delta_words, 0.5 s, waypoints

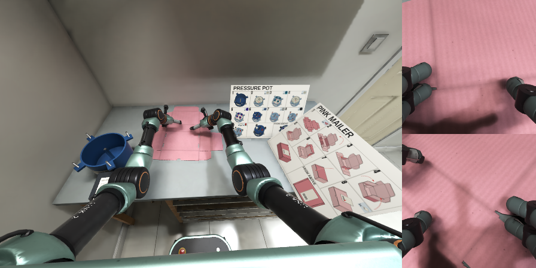R -23 594 606, -53 70 48, 73 9 68, 72, tips 0 -46 146, 12 44 147, -12 44 147. L -177 594 632, 20 76 62, 97 -8 -22, 73, tips 0 45 145, 12 -44 146, -12 -45 147. Base. Head -3 48. Camera 1421, 0 75 67, 100 0 0

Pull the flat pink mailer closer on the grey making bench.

R right 37 down 4 near 54 tipnear 4 ccw 11 tipright 4 close 1t500500500m500499500 L right 34 down 3 near 36 tipnear 1 cw 10 close 2t500500499i500500500m500505500 B500500500
